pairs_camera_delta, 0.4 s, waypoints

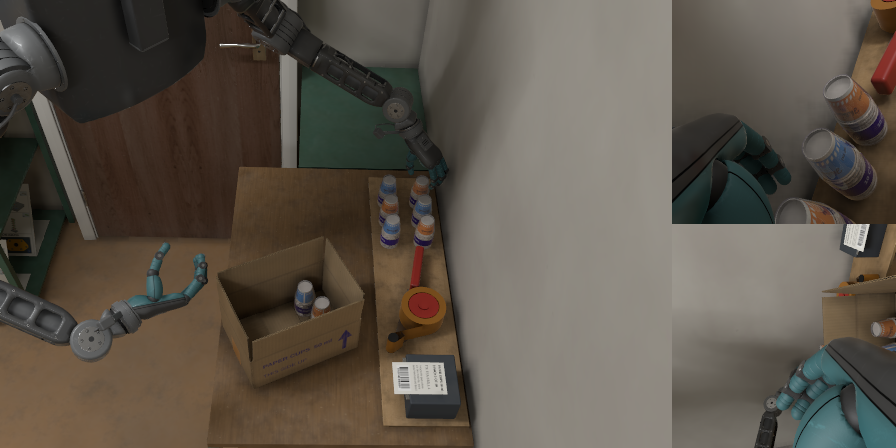R -290 59 1271, 25 -94 23, 86 33 38, 53, tips 15 13 124, 21 81 126, 4 81 125, -12 81 122. L 233 -126 1815, 3 58 81, -76 -52 40, 56, tips 15 -11 125, 21 -82 126, 4 -82 126, -13 -83 122. Base. Camera 1398, 5 -65 -76

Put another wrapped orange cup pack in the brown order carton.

R: position x=+0 y=+0 z=+0 grip=+1 thumb thumb_x=+0 thumb_y=+0 thumb_z=+0 index index_x=+0 index_y=+0 index_z=-1 middle middle_x=+0 middle_y=+0 middle_z=+0 ring ring_x=+0 ring_y=+0 ring_z=+0 | L: position x=-2 y=+18 z=+20 grip=-33 thumb thumb_x=+0 thumb_y=-15 thumb_z=+0 index index_x=+0 index_y=+15 index_z=+0 middle middle_x=+0 middle_y=+15 middle_z=+0 ring ring_x=+0 ring_y=+15 ring_z=+0 | base forward=+0 left=+0 turn_left=+0.0
